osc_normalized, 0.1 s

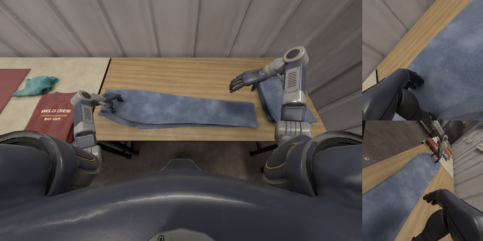R 520 -339 993, 15 0 -99, -3 100 -1, 96, tips 15 -12 123, 21 106 124, 4 106 126, -13 107 122, -28 104 102. L 510 422 841, -4 1 -100, -94 34 4, 75, tips 15 -2 125, 21 -92 127, 4 -91 126, -12 -90 124, -28 -91 108. Base. Head 0 66. Camera 91 -1 1537, 41 0 -91, 0 -100 0

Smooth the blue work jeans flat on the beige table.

[0.000, 0.000, 0.000, 0.000, 0.000, 0.000, -1.00, 0.000, 0.000, 0.000, 0.000, 0.000, 0.000, 0.000, 0.000, 0.000, 0.000, 0.000, 0.000, 0.000, 0.000, 0.000, -0.003, 0.002, -0.002, 0.000, 0.000, 0.000, -1.00, 0.000, 0.009, -0.001, 0.000, -0.014, -0.004, -0.003, -0.028, -0.005, 0.000, -0.020, -0.002, 0.000, 0.000, 0.000, 0.000, 0.000, 0.000, 0.000, 0.000]
